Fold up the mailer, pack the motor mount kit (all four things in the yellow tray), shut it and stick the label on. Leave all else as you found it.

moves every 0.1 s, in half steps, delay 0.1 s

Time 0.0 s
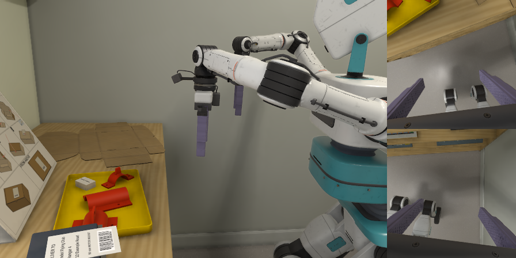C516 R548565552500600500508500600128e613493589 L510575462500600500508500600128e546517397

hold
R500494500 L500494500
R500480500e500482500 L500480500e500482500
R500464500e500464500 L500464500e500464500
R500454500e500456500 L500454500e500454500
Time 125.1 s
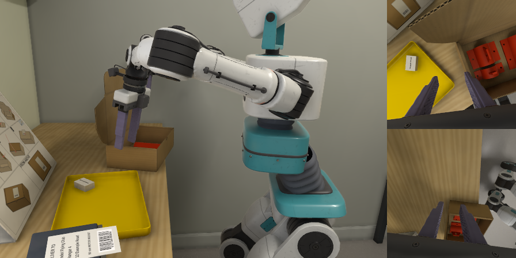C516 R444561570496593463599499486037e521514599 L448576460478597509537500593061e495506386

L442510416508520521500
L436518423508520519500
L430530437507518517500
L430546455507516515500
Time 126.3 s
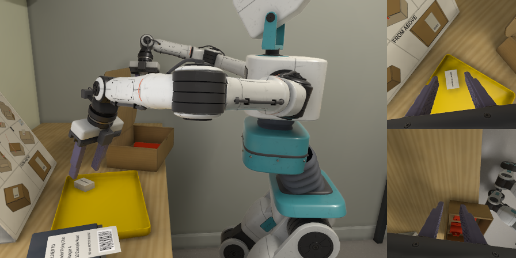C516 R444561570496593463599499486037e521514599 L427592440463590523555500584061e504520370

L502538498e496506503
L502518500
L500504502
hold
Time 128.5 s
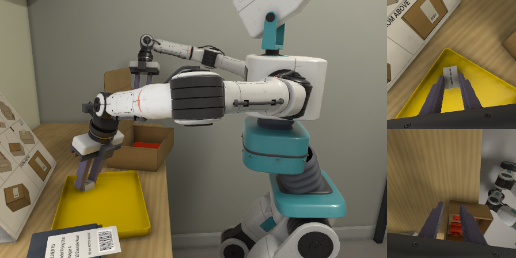C516 R444561570496593463599499486037e521513599 L427597439463590524554500584032e503521370

L500440502
L507418507
L517414513498498500500
L537430531500492500500
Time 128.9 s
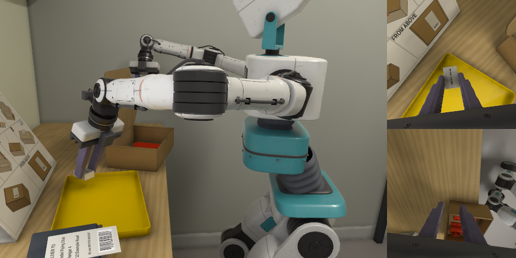C516 R444561570496593463599499486037e521513599 L429584440463590523554500584032e505516370

L554454554500486500500
L554476573500484500500e478466533
L548486584500484500500e465466550
L540492588500484498500
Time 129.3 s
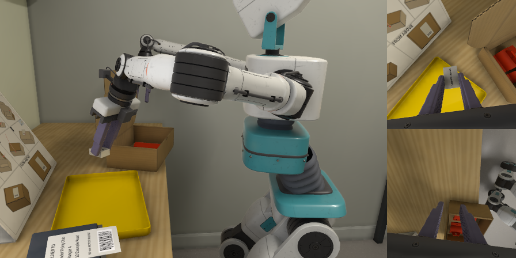C516 R444561570496593463599499486037e521513599 L439575453460590519545501589032e501510376

L537494591500484498500
L535496593502484500500
L531496594502484500500
L527498594502484500500
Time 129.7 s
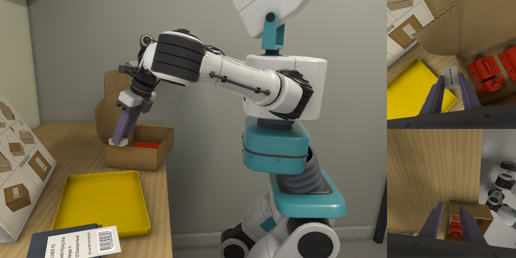C516 R444561570496593463599499486037e521513599 L447573473458590514534501594032e491505393

L523500595500484500500e470478604
L519502596500484500500
L516502597502486500500
L514502597502486500500
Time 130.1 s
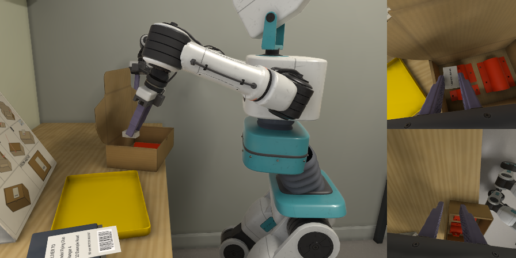C516 R444561570496593463599499486037e521513599 L452573494457590509522501598032e486502417

L512502591500486502500
L510502557500492502500
hold
L500500498502500500500
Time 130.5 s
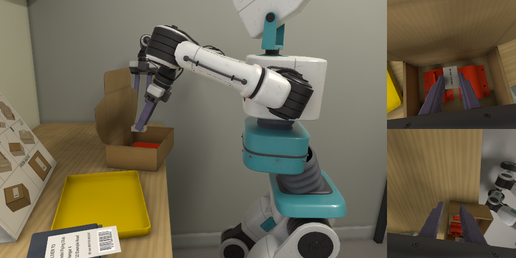C516 R444561570496593463599499486037e521513599 L454574509456590505514501599032e485502431

L500500498
L500506500
L498540498
L498578498
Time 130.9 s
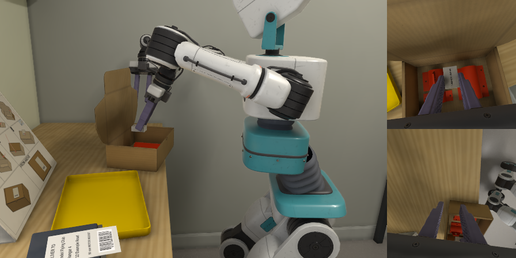C516 R444561570496593463599499486037e521513599 L454575509456590506514500599032e485504431

L498588500
L500578500
L500558500
L500538500
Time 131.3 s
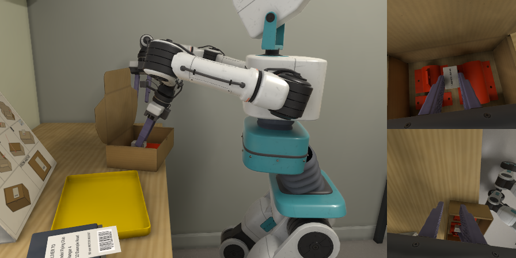C516 R444561570496593463599499486037e521513599 L454593509457590506514501599032e483512433

L500518500
hold
hold
L500502498500498500510
hold
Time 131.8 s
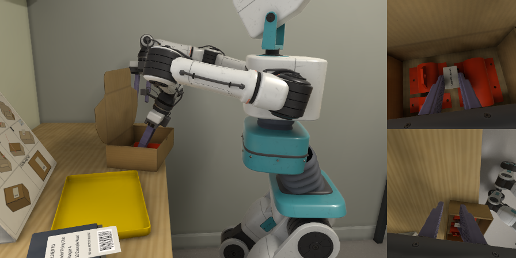C516 R444561570496593463599499486037e521513599 L453596509456590506514500599032e482513433

hold
hold
L500494500
L500456500
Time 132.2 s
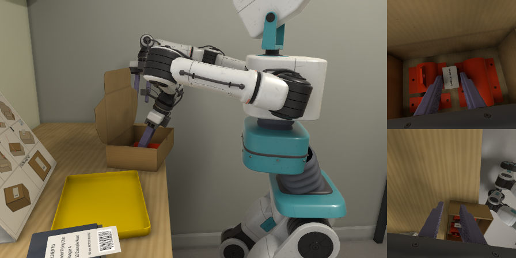C516 R444561570496593463599499486037e521514599 L454596509456590505513500599042e482513433

L500412500
L502398489502496498500
L505410474503490493500
L506440450509476486500
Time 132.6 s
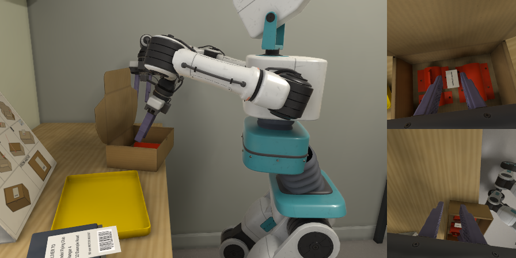C516 R444561570496593463599499486037e521514599 L454579507457590505511499599042e484504429

L510468427514460481500e506484427
L509482413516454478500e508492417
L510484410518454476500
L505486411518454476500
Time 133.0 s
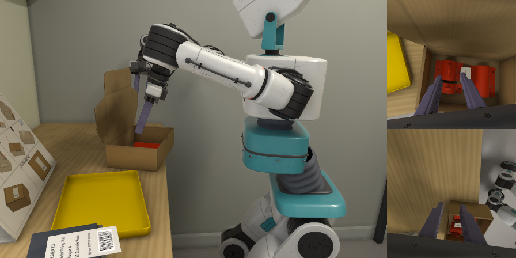C516 R444561570496593463599499486037e521513599 L456571491469595505482489598042e486502411

L497488413516454476500
L490486418515454474500
L483486426515452474500
L476486431516452476500
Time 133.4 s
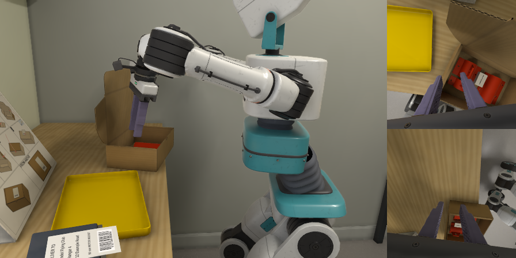C516 R444561570496593463599499486037e521513599 L455568473484598510447483583042e491505394

L470486435518454478500
L466486433518454478500
L463486436516454476500e518506468
L458486445516456476500
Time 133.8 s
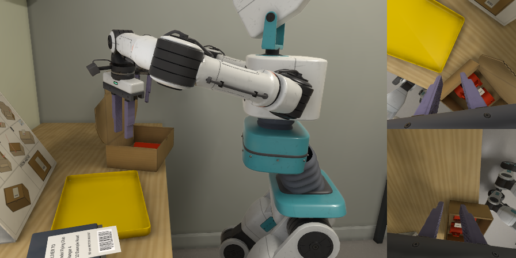C516 R444561570496593463599499486037e521513599 L448565458497598520419486556042e495509384

L453488459516456478500
L445492479514460481500
R499500496 L437492501511466484500
R497500476 L442494526509472486500
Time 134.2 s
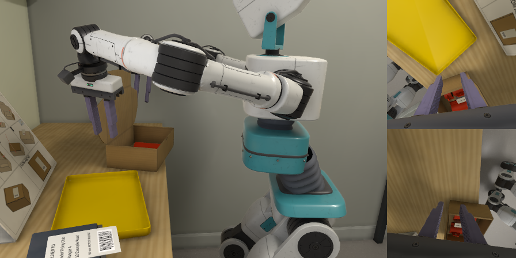C516 R444561570496593463599499486037e521513599 L437563451504595531404496527042e493511387

R493500455 L454498544508478490500
R492500442 L476498562504486497500
R493500446 L498500570
R496500468 L506498548500500502500
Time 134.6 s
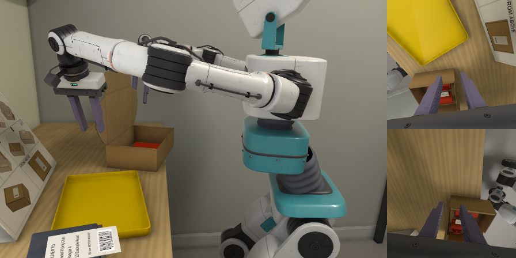C516 R443561560496593463599499487037e518513597 L429562462506593536401501513042e487511398

R498500488
hold
hold
R500500502498500500462 L500500500500500500460
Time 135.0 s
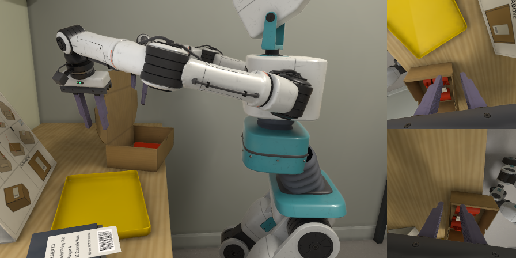C516 R443561557496593463599499486037e518513596 L430562465506593537401501514042e487511398

L500500500500500500460
R500500500500500500500 L500500500500500500460
hold
hold
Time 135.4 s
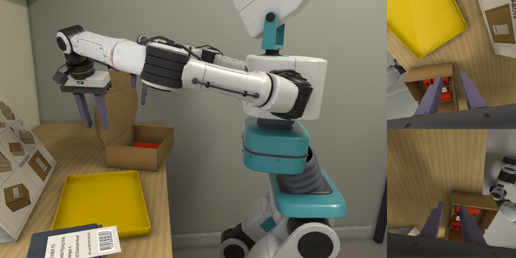C516 R443561557496593463599499486014e518513596 L430562465506593537401501514032e487511398

L500500500500500500479
hold
hold
R502500500500502500500 L500500500500498500500
R508500498500514500500e515492515 L508500500500484500500
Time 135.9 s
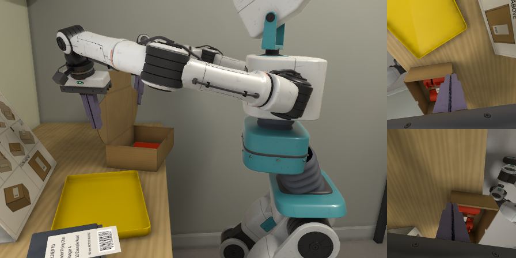C516 R443561557495593463599499486002e518513597 L430562465506593537401501513002e487511398

R516500497500528500500 L516500499500470500500
R522500496500536500500 L522500500500464500500
R521500494500536498500 L523500502500464500500
R521500492500536498500 L521500504500464500500
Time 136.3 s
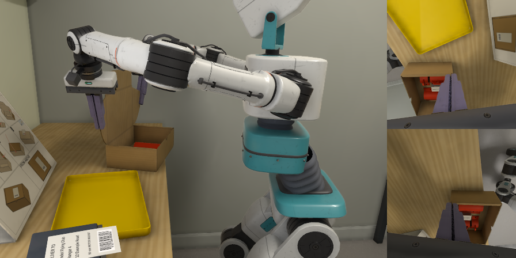C516 R446561557487593465594500465002e526512604 L433562465496593537400500491002e492509390

R520500490500536498500 L521500504500464500500e520480476
R520500488500536500500 L522500506500464500500
R518500488500536500500 L522500508500464500500
R518500486500536500500 L520502508500464500500
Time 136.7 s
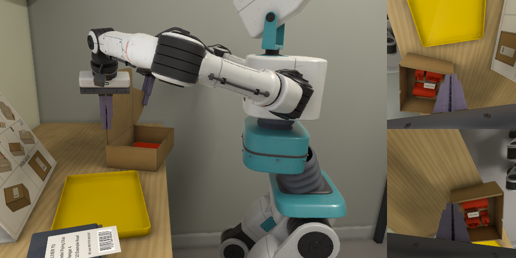C516 R450561554477592470581501441002e533511608 L438562466486593535406499465002e496506385

R517500484500536500500 L520502510500466502500
R515500483500536502500 L520500510500464502500
R515500483498536502500e513484504 L519500513500464502500
R513500483498536502500 L517500513501464504500
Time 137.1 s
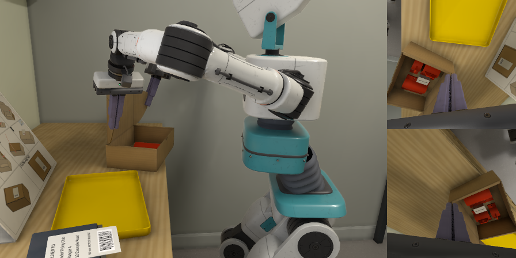C516 R454562551467592477562502421002e537509610 L442562468475592530420498440002e498502383

R513500481498536502500 L517502513501464504500
R508500480499536504500 L513502516503464504500
R506502480499534504500 L509502516503466505500
R502502481497534507500 L508504519504466507500
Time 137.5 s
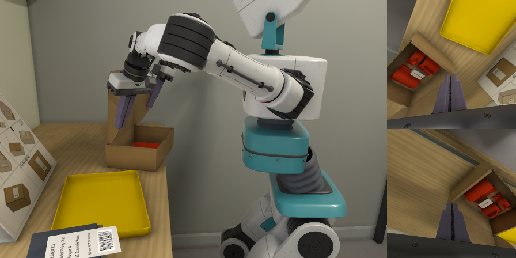C516 R456562547459590487538503407002e536506609 L446562471465591524439497421002e498498386

R500504482497536507500 L504504520504464507500
R496504480498536509500 L500504520504464507500e492474540
R492504479496536509500 L496506521504464509500
R488504480496536511500e472482473 L494506522506464511500
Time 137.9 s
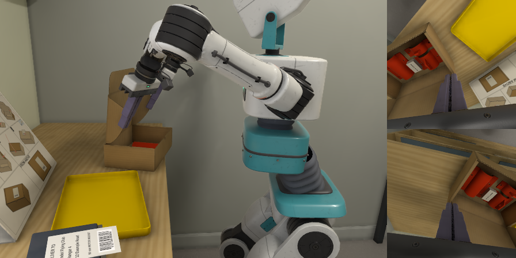C516 R456563544452588497511503401002e532504605 L446563475455588515463497407002e496493394

R486506480496534511500 L490506522506464511500
R484506481494534511500 L486508523506466511500
R480510484495532513500 L484510522507468513500
R476514491498520523500 L478516515507480523500
